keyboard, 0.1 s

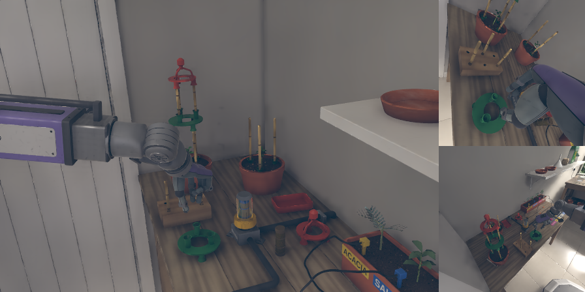R -97 502 889, 0 100 0, 45 0 89, 33, tips 15 24 122, 24 72 124, 7 72 123, -8 32 78, -18 32 71. Base. Camera 639, -2 37 93, 100 5 0

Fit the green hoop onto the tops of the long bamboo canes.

> f2 q1 z20 thumb 0 -4 0 index 0 3 0 middle 0 3 0
